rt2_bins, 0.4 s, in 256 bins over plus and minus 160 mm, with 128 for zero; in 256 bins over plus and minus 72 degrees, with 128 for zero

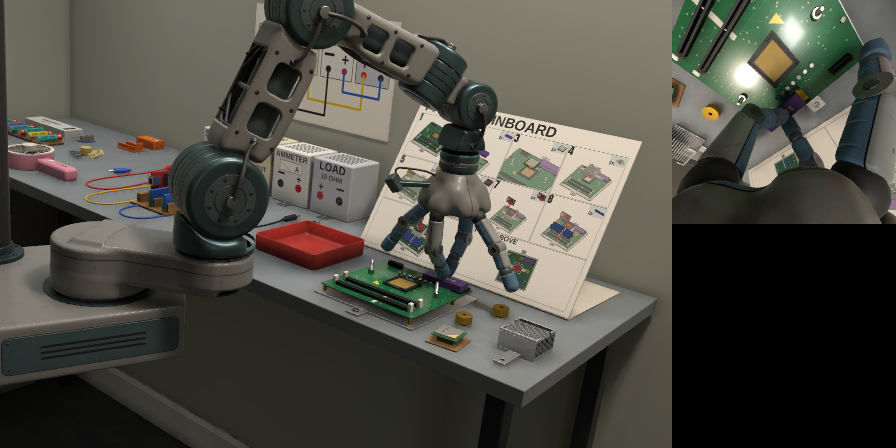R 558 -148 44, 2 0 -100, 94 34 2, 0, tips 0 -5 156, 114 0 146, 0 7 156, -114 0 146. Base. Camera -236 -1089 469, 50 81 -29, 86 -50 9

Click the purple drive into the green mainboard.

0 128 128 139 128 128 128 255 128 128 128 122 128 132 128 128 128 134 128 132 128 128 128
